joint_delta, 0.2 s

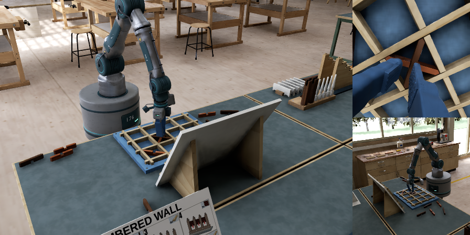R joints 15 31 121 0 28 -38, 471 -120 48, 0 0 -100, -38 93 0, 17. Torso joints 170. Base. Camera 1267 -1145 825, -50 72 -47, 82 57 0

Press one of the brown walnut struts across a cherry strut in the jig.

R500507500499492500500 B500500500
